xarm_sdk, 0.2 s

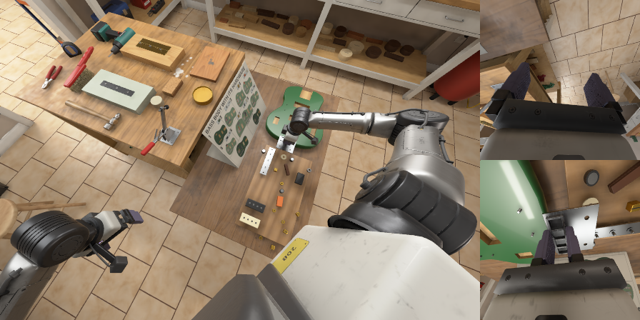R 320 -459 93, 0 1 -100, -44 90 0, 22. L 400 240 315, 0 0 -100, 0 100 0, 94. Base. Camera 201 -36 809, 26 -23 -94, -66 -75 0
right.set_servo_cartesian([320.4, -459.3, 93.5, 179.7, 0.3, -153.8])
right.set_gripper_position(202)
left.set_servo_cartesian([399.7, 239.6, 314.7, -180.0, 0.0, -180.0])
left.set_gripper_position(850)
base.move(0.0, 0.0, 0.0)

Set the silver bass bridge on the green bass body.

right.set_servo_cartesian([339.8, -515.3, 93.7, 179.9, -0.1, -154.2])
right.set_gripper_position(4)
left.set_servo_cartesian([399.9, 239.7, 314.7, -180.0, 0.0, -180.0])
base.move(0.1, 0.0, 0.0)
